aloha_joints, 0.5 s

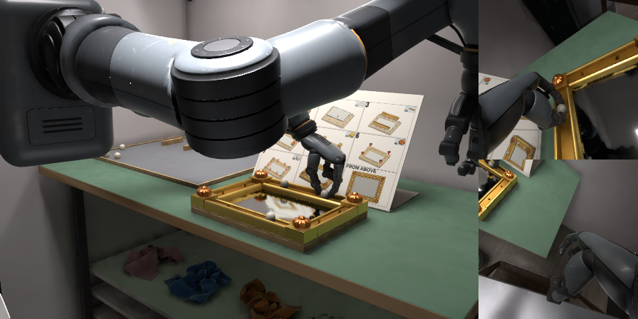R joints 4 82 13 100 84 -96 5, 454 -524 228, -43 -3 -90, 90 8 -43, 28, tips 17 16 108, 27 77 109, 6 44 74, -13 40 66. L joints 59 22 -60 76 61 -53 0, 638 -90 51, 1 -2 -100, -52 85 -2, 5, tips 15 -31 123, 25 -61 125, 6 -45 63, -14 -43 57. Torso joints 632. Base. Camera -112 -860 393, 53 81 -25, 84 -55 1
[1.034, 0.378, -1.040, 1.320, 1.069, -0.918, 0.006, 0.05, 0.015, -0.031, 0.123, 0.025, -0.061, 0.125, 0.006, -0.045, 0.063, -0.014, -0.043, 0.057, 0.073, 1.438, 0.223, 1.751, 1.473, -1.682, 0.093, 0.29, 0.017, 0.016, 0.108, 0.027, 0.077, 0.109, 0.006, 0.044, 0.074, -0.013, 0.040, 0.066, 0.632, 0.000, 0.000, 0.000]

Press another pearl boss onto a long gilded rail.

[1.045, 0.445, -1.001, 1.431, 1.061, -0.999, 0.086, 0.16, 0.016, -0.024, 0.123, 0.025, -0.068, 0.125, 0.006, -0.045, 0.069, -0.014, -0.042, 0.062, 0.072, 1.439, 0.225, 1.753, 1.474, -1.683, 0.095, 0.30, 0.018, 0.015, 0.107, 0.027, 0.077, 0.109, 0.006, 0.044, 0.074, -0.013, 0.040, 0.067, 0.632, 0.000, 0.000, 0.000]
